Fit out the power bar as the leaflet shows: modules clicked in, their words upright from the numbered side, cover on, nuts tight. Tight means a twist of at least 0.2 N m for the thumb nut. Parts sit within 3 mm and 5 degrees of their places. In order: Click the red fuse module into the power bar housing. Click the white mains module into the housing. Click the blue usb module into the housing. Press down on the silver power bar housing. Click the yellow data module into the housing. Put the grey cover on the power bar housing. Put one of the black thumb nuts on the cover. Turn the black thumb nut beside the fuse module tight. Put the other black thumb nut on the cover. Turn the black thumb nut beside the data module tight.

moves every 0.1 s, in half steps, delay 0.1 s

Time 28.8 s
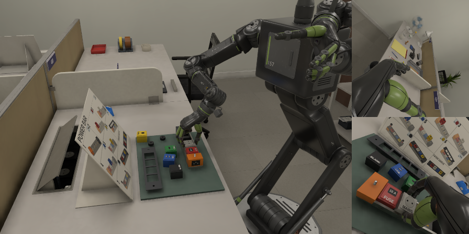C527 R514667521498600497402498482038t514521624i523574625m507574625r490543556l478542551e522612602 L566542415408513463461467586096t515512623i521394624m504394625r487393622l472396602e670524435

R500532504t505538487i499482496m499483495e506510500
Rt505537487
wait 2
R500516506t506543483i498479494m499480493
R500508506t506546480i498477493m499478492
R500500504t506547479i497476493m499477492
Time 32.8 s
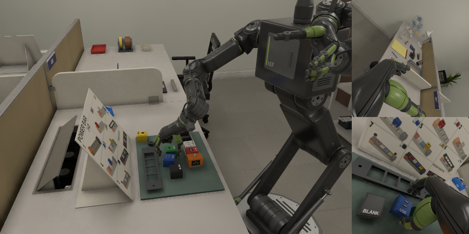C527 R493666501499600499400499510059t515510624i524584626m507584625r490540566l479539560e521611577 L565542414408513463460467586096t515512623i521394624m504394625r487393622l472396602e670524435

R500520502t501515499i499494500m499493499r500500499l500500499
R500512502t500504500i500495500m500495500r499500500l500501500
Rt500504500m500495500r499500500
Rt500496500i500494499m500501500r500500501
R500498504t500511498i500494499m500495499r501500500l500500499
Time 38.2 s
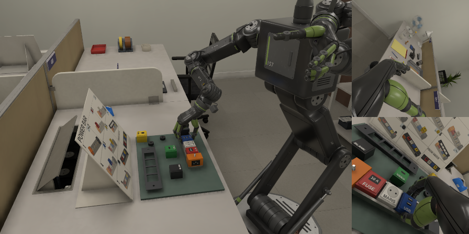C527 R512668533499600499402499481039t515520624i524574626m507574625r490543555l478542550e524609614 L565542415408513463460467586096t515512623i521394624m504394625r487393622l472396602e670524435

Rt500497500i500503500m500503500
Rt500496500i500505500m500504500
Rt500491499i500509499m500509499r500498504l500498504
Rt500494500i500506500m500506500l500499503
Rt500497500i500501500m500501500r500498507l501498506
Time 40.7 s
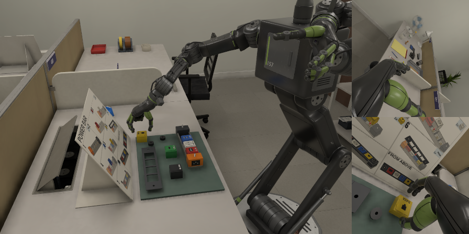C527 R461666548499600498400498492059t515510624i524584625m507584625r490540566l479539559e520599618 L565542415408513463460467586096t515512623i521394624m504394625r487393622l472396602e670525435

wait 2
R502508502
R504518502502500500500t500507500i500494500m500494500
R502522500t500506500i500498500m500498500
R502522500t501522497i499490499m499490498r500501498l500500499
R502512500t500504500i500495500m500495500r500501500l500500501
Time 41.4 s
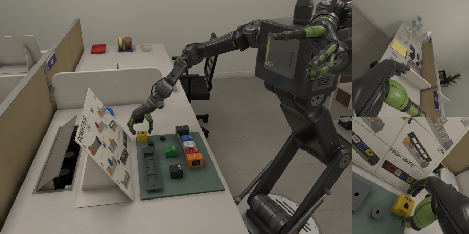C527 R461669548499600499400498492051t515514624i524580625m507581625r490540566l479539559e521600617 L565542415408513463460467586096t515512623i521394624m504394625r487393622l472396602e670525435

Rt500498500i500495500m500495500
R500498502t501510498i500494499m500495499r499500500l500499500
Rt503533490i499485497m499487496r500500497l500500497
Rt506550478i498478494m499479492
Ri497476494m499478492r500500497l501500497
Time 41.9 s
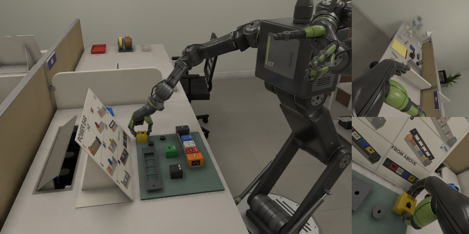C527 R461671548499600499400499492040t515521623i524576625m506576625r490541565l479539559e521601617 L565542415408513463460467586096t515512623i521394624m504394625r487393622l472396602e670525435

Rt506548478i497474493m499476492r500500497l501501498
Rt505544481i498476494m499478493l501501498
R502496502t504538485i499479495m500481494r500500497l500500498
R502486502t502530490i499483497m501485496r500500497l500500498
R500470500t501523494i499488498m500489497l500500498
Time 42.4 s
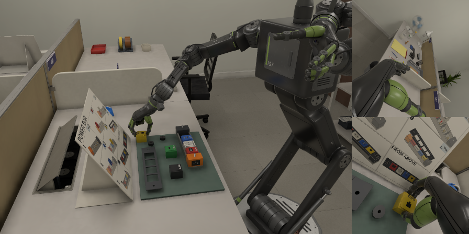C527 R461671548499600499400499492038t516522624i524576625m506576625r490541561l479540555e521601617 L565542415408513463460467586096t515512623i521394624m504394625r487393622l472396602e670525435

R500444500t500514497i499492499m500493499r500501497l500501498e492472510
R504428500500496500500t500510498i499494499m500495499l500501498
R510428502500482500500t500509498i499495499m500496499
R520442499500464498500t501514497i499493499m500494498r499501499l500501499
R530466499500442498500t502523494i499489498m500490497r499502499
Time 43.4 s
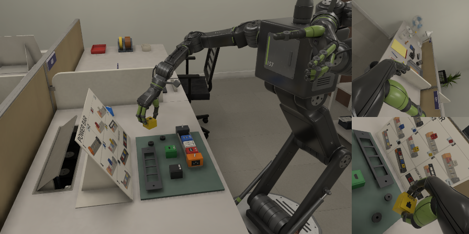C527 R472652547500600500432500427039t515522624i523576625m506576625r490543556l478542551e523587631 L565542415408513463460467586096t515512623i521394624m504394625r487393622l472396602e670524435

R538500498498426498500t503529491i499484497m500486496
R538498498498426498500t503525493i499487498m500488497
R542498496500422498500t502520495i499489499m500490498
R544500496500418498500t502518496i499490499m500491498
R544500496500416498500t501516496i499491498m500492498
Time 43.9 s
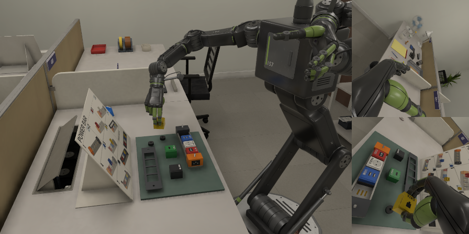C527 R482652546500600500497500400039t516522624i524576625m506576625r490543556l478542551e523587630 L565542415408513463460467586096t515512623i521394624m504394625r487393622l472396602e670524435

R544500498500416498500t501515497i499492499
R544498498500418498500t501518496i499491498e478504453
R544498498500416498500t502525494i499487498m499488497
R542498498500416498500t502528491i499485497m499487496
R542498496500416498500t503529491m499486496
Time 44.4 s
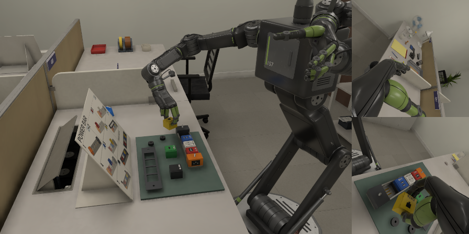C527 R494652545501600499569499428040t515521624i524576625m507576625r490543556l478542551e518590619 L565542415408513463460467586096t515512623i521394624m504394625r487393622l472396602e670524435

R542498496500418498500
R544498498500418498500t502528492e481490445
R540502498500422500500t502527492e483486449
R534504498500434500500t502525493i499486498m500487497
R524512501502454500500t502523494i499488498m500489497
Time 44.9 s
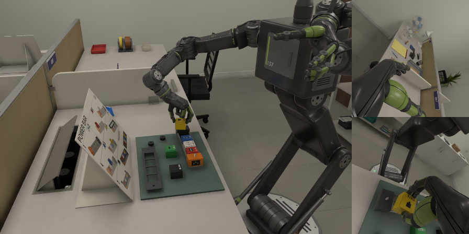C527 R505653544502600499600497497039t515522624i524576625m506576625r490543556l478542551e513590605 L565542415408513463460467586096t515512623i521394624m504394625r487393622l472396602e670524435

R512522501502478500500t502521495i499489498m500490497
R504520502500494500500t501519495
R502510502t501518496i499490498m500491498
R502500502500500500500t501517496i499491499m500492498
Rt502521495i499490499m500490498
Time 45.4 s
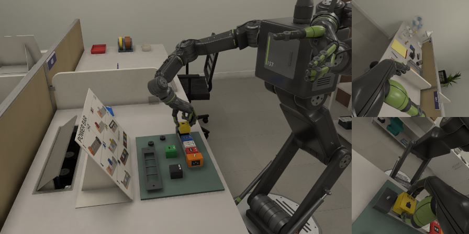C527 R509657544503600500598497519040t515521624i524576625m506576625r490543556l478542551e513592601 L565542415408513463460467586096t515512623i521394624m504394625r487393622l472396602e670524435

Rt502524494i499489498m499489497
R500504502t503532489i498484496m499485495
R502512502
R504522502500500502500t505544481i497477494m499478492
R504530502t506549476i497473492m499475491
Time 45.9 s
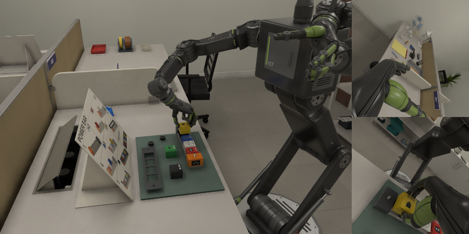C527 R509658544503600500598497519039t515522624i524576625m506576625r490543556l478542551e513592600 L565542415408513463460467586096t515512623i521394624m504394625r487393622l472396602e670524435

R502530502t506550475i498472492m499474490
R500526502
R502526504t506548476
R502528504t505545479i497475493m500477492
R502526502t504541482i498477494m500479493
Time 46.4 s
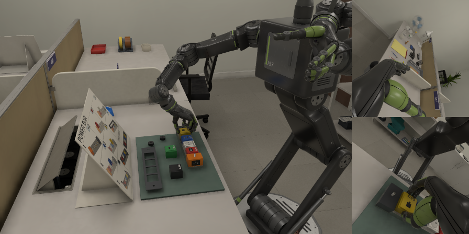C527 R509666544502600500598498519038t515522624i524575625m505576625r490543556l478542551e514596599 L565542415408513463460467586096t515512623i521394624m504394625r487393622l472396602e670524435

R502530504t504538485i498479495m500481494
R502528504t503536486i498480495m500482494
R502524504t503536487i498480495
Rt503538486i498479495m499481494
Rt504544482i498476494m499478493
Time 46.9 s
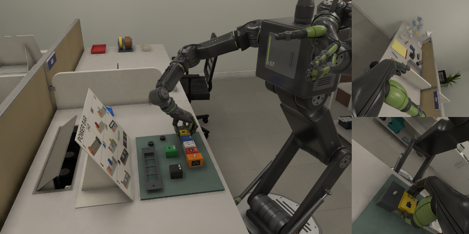C527 R509668544502600500598498519038t516522624i524575625m507575624r490543556l478542551e515597598 L566542415408513463461467586096t515512623i521394624m504394625r487393622l472396602e670524435

R502518504t505547479i498474493m499476492e500502496
R502510504t505548477i497473492m499475491e498498498
R500504504
R500496504t505548478
R502492502m499476491
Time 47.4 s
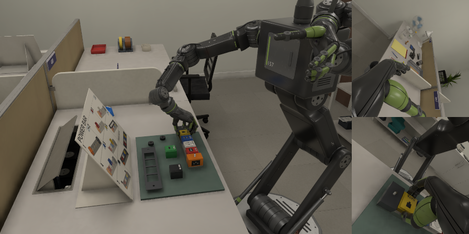C527 R509668544502600500598498519038t515522624i523575625m506575625r490543556l478542551e514596599 L565542415408513463460467586096t515512623i521394624m504394625r487393622l472396602e670525435

Rt505546479i499474493m500477492
Rt505545481i499476494
Rt505542482i499477494m500479493
Rt504540484i498478494m499480493
Rt501522494i499489498m499490497
Rt499500500i499500500m500499500
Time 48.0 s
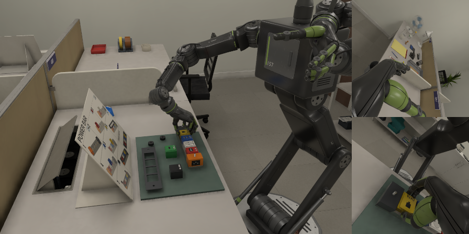C527 R509667544502600500598498519039t516521624i524575625m507575625r490543556l478542551e514596599 L565542415408513463460467586096t515512623i521394624m504394625r487393622l472396602e670525435

Rt500498500i500502500m500502500
Rt500497500i500504500m500504500
R500496502t500490500i500509500m500509500r500499502l500499501
Ri500507500r500500504l500500503
Rt500494500i500501500m500502500r500499504l500499503
Rt499500500m500498500r500498507l501497504
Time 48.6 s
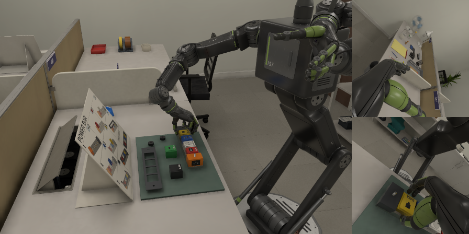C527 R509667544502600500598498519056t516512624i524583626m507583625r490542558l478541552e514596599 L565542415408513463460467586096t515512623i521394624m504394625r487393622l472396602e670525435

R502492502m500497500l501498505
R502478502t500502500
R500460500500504500500r500500502
R496446496500510500500t500501500l500500502
R489452485500528500500t500499500i500501500m500501500r500500501
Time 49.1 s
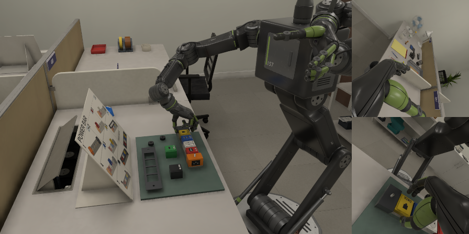C527 R509662544502600500598498518054t515512624i524581626m507581625r490540565l479539558e514594600 L565542415408513463460467586096t515512623i521394624m504394625r487393622l472396602e670525435

R483476471500554500500t500499500e498492506
R476494461500574500500t500498500i500502500m500502500e500500508
R470500455502582500500t500499500e505504514
R470500455500584502500t500498500i500502500m500502500e505506520
R472500453500584502500e505504522
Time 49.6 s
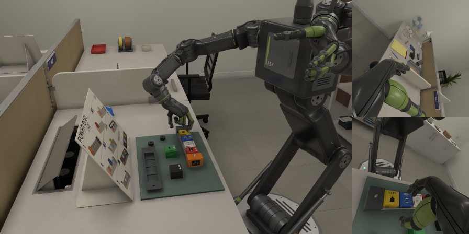C527 R503656535502600500594498466057t515511624i524582626m507583625r490540566l478539560e514592603 L565542415408513463460467586096t515512623i521394624m504394625r487393622l472396602e670524435

R472498453500584502500t500498500i500502500m500502500e505502522
R470498453500584502500e505500522
R470500453500584502500t500498500i500502500m500502500e503496516
R470500453500584502500e501490512
R472498455498582502500t500498500i500502500m500502500e498486506
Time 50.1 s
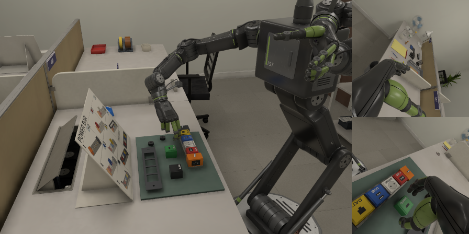C527 R495656522502600501541500409061t515509624i524585626m507585625r490540566l478539560e515592608 L565542415408513463460467586096t515512623i521394624m504394625r487393622l472396602e670525435

R476498459498574502500t500498500e496484498
R478498461498570502500t500497500i500502500m500502500e493486486
R478498461500568502500t500498500e497510476
R476498459500568502500e505536470
R474500459500574502500t500499500i500502500m500501500e504540456
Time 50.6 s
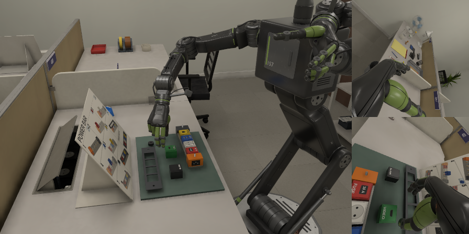C527 R487656511503600500472500404066t515506624i524587626m507588625r490540566l478539560e513590605 L565542415408513463460467586096t515512623i521394624m504394625r487393622l472396602e670524435

R472498455500582504500
R470498453502586504500t500498500i500502500m500502500
R470496451502586502500
R474504455500578502500t500498500i500502500m500502500
R478514463500566504500e515512407
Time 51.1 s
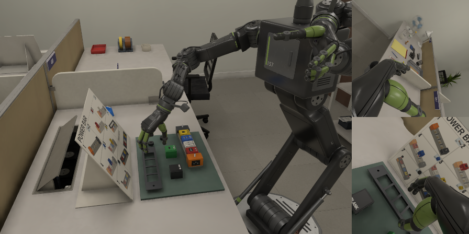C527 R479656498503600499413502450070t515504624i524589626m507589625r490540566l478539560e514599587 L565542415408513463460467586096t515512623i521394624m504394625r487393622l472396602e670524435

R485534479502546504500
R494554492502520502500
R500558502
R502542504
R502524502
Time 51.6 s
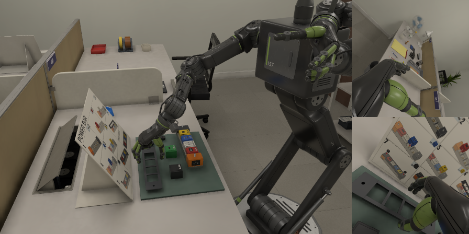C527 R475667492502600499402502483072t515503624i524591626m507590625r490540566l478539560e519604571 L565542414408513463460467586096t515512623i521394624m504394625r487393622l472396602e670524435

hold
hold
hold
R500498502500502500500
R500506504
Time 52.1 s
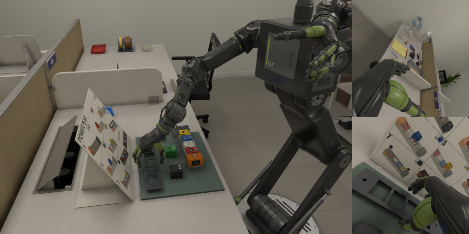C527 R476670492501600499402501482072t515503624i524591626m507590625r490540566l478539560e520606571 L565542414408513463460467586096t515512623i521394624m504394625r487393622l472396602e670524435

R502516504t500506500i499495500m500494500
R502520502t500511500i499489500m500488500
R502518502i500489500
R502510502t500506500i500499500m500498500
Rt502522497i499492499m499491498r500500498l501501498
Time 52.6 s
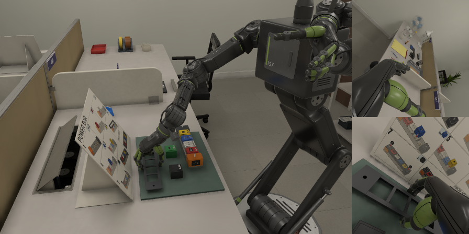C527 R476674492501600499401501483056t515511624i523582626m507582625r490540566l478539560e521608570 L565542414408513463460467586096t515512623i521394624m504394625r487393622l472396602e670524435

Rt504541489i498482497m499481495r500500497
Rt505550482i498474495m499474492l501500497
Rt505546484i498476496m499475493r500500497l501500497
Rt504543486r500500497
Rt503536490i499481497m499480495l500500498
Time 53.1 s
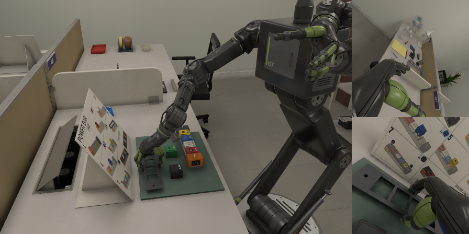C527 R476675492501600499401501483051t515515624i523582625m506582625r490540563l479539557e521608569 L565542415408513463460467586096t515512623i521394624m504394625r487393622l472396602e670524435

Rt502527494i500485498m500484497r500500497l500500498
Rt501519497i500490499m500488498l500500498
R500488504t501511499i500494500m500492499r500501497l500501498
R500472502t500508499i500495500m500494499r500501497l500501498
R500448500t500507499i500497500m500495499r500501498e486476509
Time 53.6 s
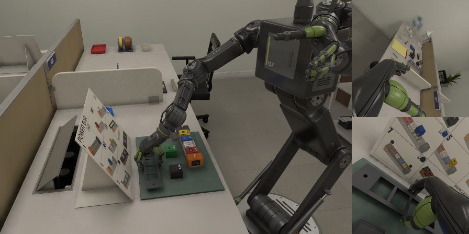C527 R476674493502600500401501483053t515513625i524581626m506581625r490540558l479540553e521608570 L565542414408513463460467586096t515512623i521394624m504394625r487393622l472396602e670524435

R502430502t500509499m500494499r500502499l500501499e481468511
R502422504t501516498i499493499m500491498e481466513
R508426510t501525495i499489498m500487497e483470517
R529440527t502533493i499485498m499483496
R550460548t502532493m499484496
